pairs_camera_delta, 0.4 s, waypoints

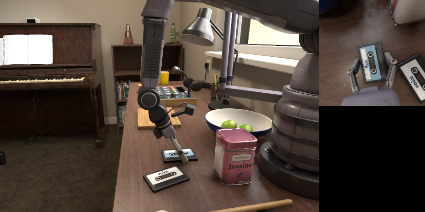R 64 138 612, 46 82 34, 16 30 -94, 63. Camera 1091, -1 -95 -30

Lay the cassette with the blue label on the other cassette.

position x=+0 y=-3 z=-1 rotation rx=+0.0 ry=-0.1 rz=+0.0 grip=-14
